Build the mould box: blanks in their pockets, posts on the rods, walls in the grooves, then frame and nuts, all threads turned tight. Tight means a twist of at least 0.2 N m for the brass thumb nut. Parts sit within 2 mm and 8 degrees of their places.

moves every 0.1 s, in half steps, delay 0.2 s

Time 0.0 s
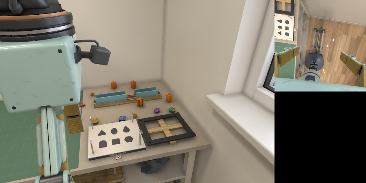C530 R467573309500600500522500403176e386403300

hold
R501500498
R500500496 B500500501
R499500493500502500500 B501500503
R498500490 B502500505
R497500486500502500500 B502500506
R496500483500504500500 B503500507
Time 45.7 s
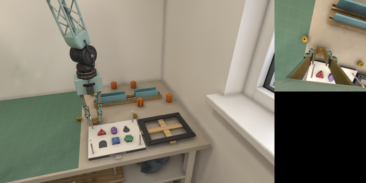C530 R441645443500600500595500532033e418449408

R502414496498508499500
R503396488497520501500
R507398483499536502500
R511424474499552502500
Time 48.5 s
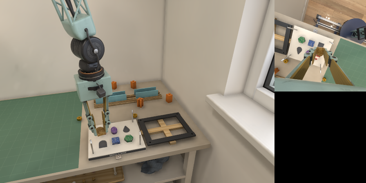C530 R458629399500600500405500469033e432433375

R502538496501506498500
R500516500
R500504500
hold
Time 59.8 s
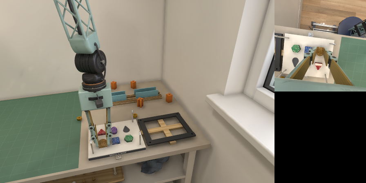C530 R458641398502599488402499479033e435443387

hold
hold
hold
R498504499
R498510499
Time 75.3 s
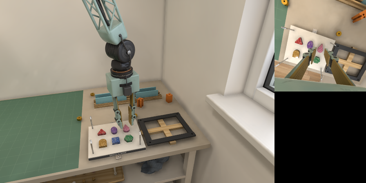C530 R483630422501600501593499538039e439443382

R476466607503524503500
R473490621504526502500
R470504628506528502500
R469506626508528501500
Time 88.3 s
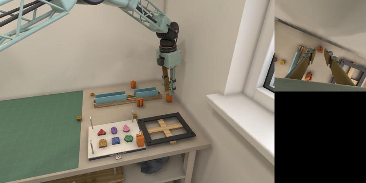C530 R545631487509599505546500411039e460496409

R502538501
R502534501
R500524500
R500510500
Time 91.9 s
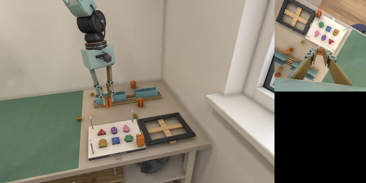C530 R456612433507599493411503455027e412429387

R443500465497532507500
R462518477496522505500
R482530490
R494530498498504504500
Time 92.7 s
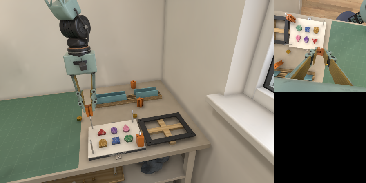C530 R442615425501600490402499479027e409427387

R500508500501498498500
R500514500
R498518499
R498518499
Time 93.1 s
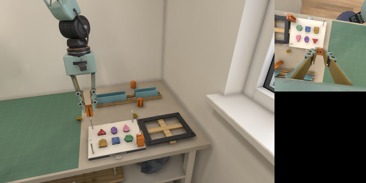C530 R442617425502600491402500478027e409428387

R500528500
R500540500
R500548500
R502550501
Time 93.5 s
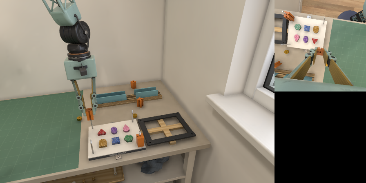C530 R442623425502600491402500479027e412432392

R500548500
R500544500
R500530500
R500518500
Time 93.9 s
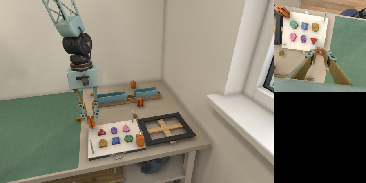C530 R442634425502600490402500479027e416439398

hold
R500502500
hold
hold
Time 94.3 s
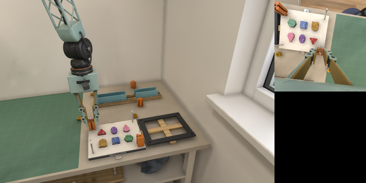C530 R442636425502600491402500479027e417441399

R500502500498500499510
R500502500498498499508
hold
R500500500500500500500
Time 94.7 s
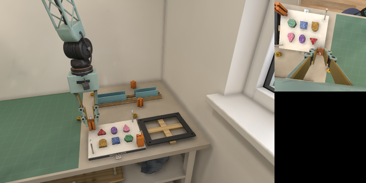C530 R442636425502599490402500478037e417441400

hold
hold
hold
hold
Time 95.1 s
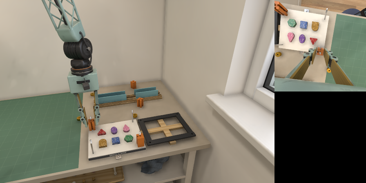C530 R442636425502599490402500478035e417441400

hold
R500486500
R500470500
R500446500
R503432503500500500504
R514438513502494501500
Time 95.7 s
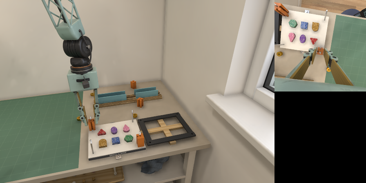C530 R442632425503599490402500478035e414436396

R530458526502488501500
R553480544501480503500
R571494563501474503500
R584502574504470502500
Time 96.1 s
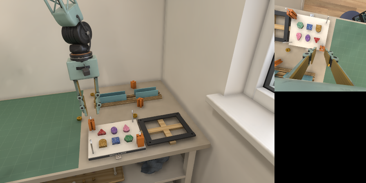C530 R446620429503600492404501472039e413432391

R589502577504466500500
R591502577504464500500
R592502580506464500500
R592502580507466499500
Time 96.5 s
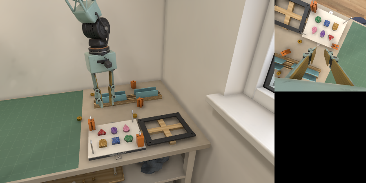C530 R464619444502600494414498450039e422441396

R593500578507466499500
R589504581507466499500
R589504577507466499500
R578506568507470499500
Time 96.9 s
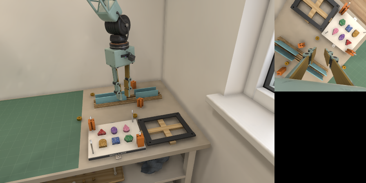C530 R484619462500600496430498429039e432453401

R564512555507476499500
R540532534505486498500
R521552517505492498500
R508552508
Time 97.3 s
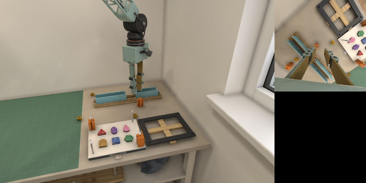C530 R500621475499600498446498416039e440466406

R501536503
R498518499
hold
hold
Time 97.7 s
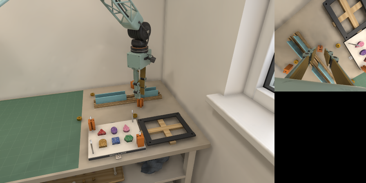C530 R501630477499600500448499415039e442470408

hold
hold
R502510501
R504520502
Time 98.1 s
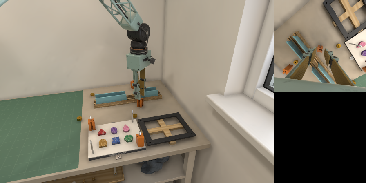C530 R501631477500600500448500415039e442470408

R504532502
R502536501
R502532501
R500524500
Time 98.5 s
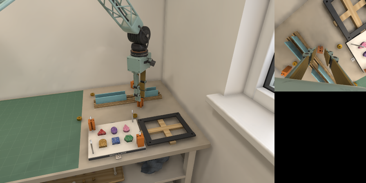C530 R502636477500600500448500415039e444474410

R500512500
hold
hold
R500498500500502500461
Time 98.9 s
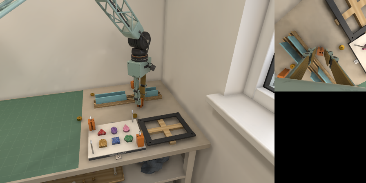C530 R502640477500600500448500415039e445476411

hold
hold
hold
hold
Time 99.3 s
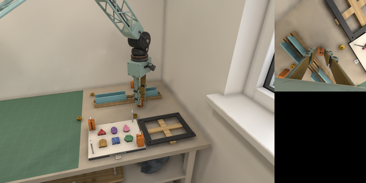C530 R502640477500600500447500415028e445476411

hold
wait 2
R498484499
R498468495500502500500
R494452478500512500500
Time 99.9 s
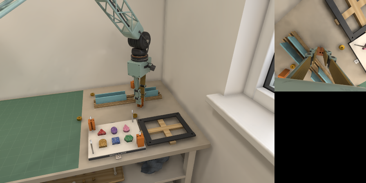C530 R502640477500600500447500415027e444475410

R488448456500524500500
R482440429499538502500
R476436407497550501500
R473438395497556503500
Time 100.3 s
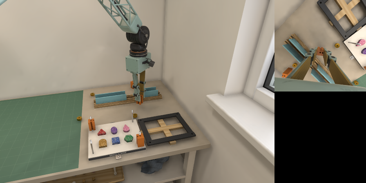C530 R500629470501600501436502423027e441462403

R472436392497558503500
R475442400496554505500
R477452416496546505500
R483476437494536504500
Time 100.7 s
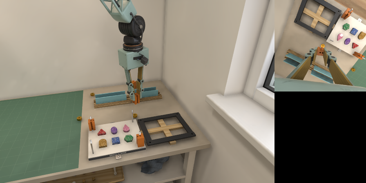C530 R494616448502600503410503456027e435443387

R488498456494524504500
R494520478495512502500
R499530491
R500522500
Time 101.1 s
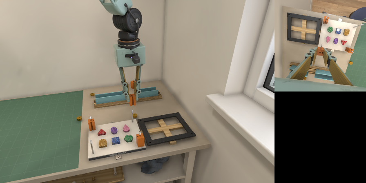C530 R491612435500600501402501478027e434439382

hold
hold
hold
R501508498
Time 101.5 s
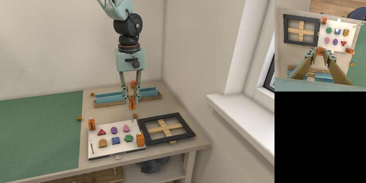C530 R491615435500600500402500479027e435440383

R501516498
R500526500
R500532500
R500544500
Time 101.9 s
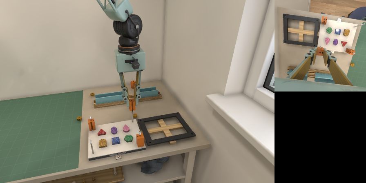C530 R491618435500600500402500479027e437442384

R500554500
R500558500
R500556500
R500542500
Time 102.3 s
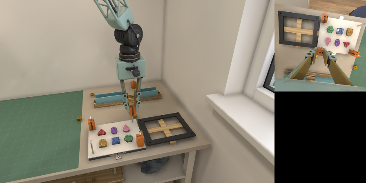C530 R491628435500600499402500479027e441449388

R500526500
R500510500
hold
hold
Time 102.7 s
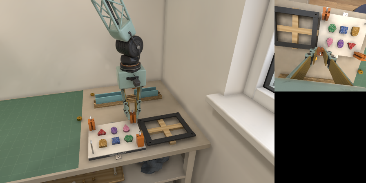C530 R491636435500600500402500479027e444453390

R500500500500500500510
R500500500500500500508
hold
hold
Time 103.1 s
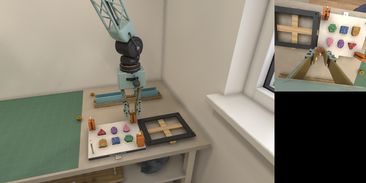C530 R491636435500600500402500479030e444453390

hold
hold
R500488500
R500470500
R498450504500498500500
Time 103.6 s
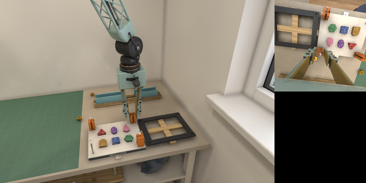C530 R491635435500600500402500479035e443452390

R498444514500492500504
R500458535500480500500
R502482557499466502500
R501498585499450502500
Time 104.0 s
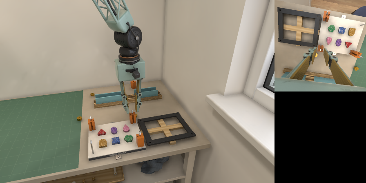C530 R491625438501600500404501471036e439447388

R500500604500438500500
R500502613501432498500
R500502617503430499500
R500502619503428499500
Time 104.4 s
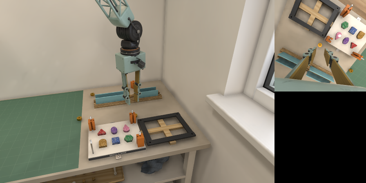C530 R491624459500600499426499433039e437455399

R500500619503428499500
R500500619504428500500
R501502620504428500500
R501504620504430500500
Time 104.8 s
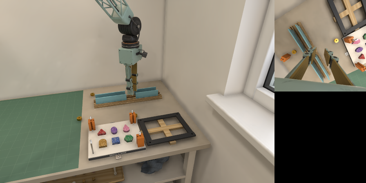C530 R491624485499600498471498404039e434467412

R499504621504430500500
R502504620505428498500
R502502618505428498500
R502504609505436498500
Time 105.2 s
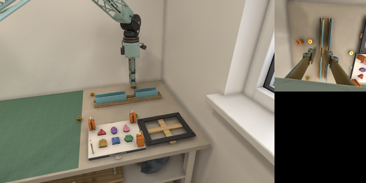C530 R491624511499600498525498403039e433486425

R501506596507444499500
R501514574507456499500
R502524551504470500500
R503534529504484500500
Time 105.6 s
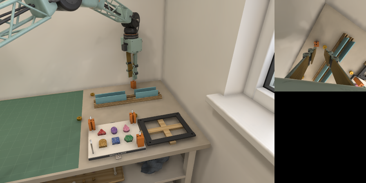C530 R490625531500600498563499423039e432507436

R503534512
R501520503
hold
hold
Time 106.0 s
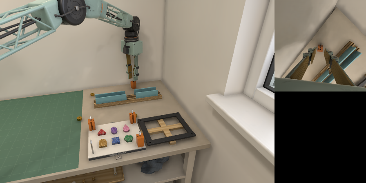C530 R491631535499600499569500427039e432515438

hold
hold
hold
hold
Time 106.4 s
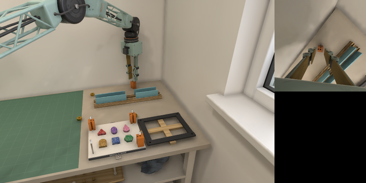C530 R491631535500600500569500427039e432513438

R504508502
R505518504
R503534503
R501538503
R500534500
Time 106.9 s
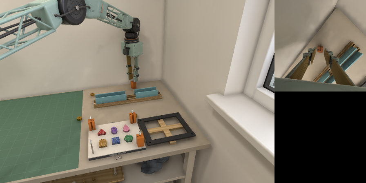C530 R491633535500600500569500427039e433517438

R500524500
R500510500
hold
hold
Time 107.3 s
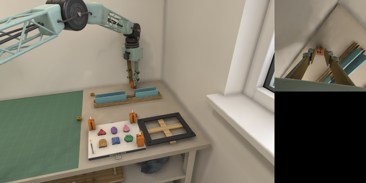C530 R491640536500600500569500427039e433520439

R500498500500498500461
R500500500
hold
hold
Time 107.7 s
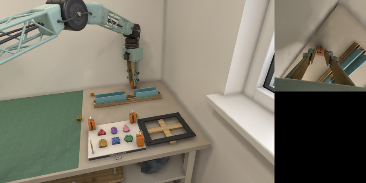C530 R491640536500600500569500428035e433520439

hold
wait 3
R500486500
R499470497501502498500
R497442488
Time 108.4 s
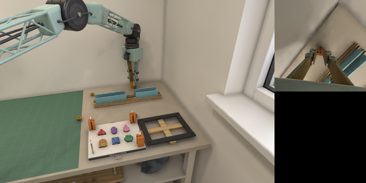C530 R491640535500600500569500428027e433519439

R492426473498502499500
R485432448497506501500
R480452429499508502500
R477468415499508502500
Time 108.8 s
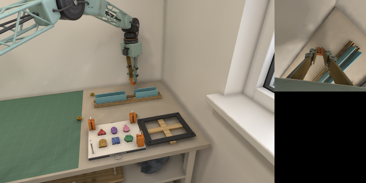C530 R490627531501600501568500427027e431501434

R474476402497510503500
R472484392495512502500
R468488385494512504500
R466486379494512504500
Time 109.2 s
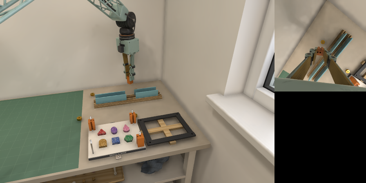C530 R485621512502600502562501422027e428475422

R468488380495512502500
R468488380494512504500
R468486380494512504500
R468488380494514504500
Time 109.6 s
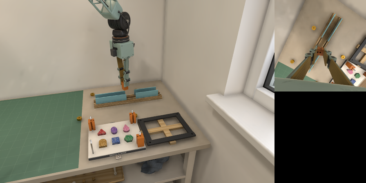C530 R478619486502600503555501416027e425455409

R466488379494514504500
R468488380494512504500
R468488380495512502500
R468488380495512502500
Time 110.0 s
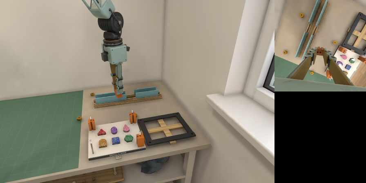C530 R470616460501600502546502411027e422440395

R470488381495512502500
R470488381494512504500
R468488380494514504500
R469488383495514502500
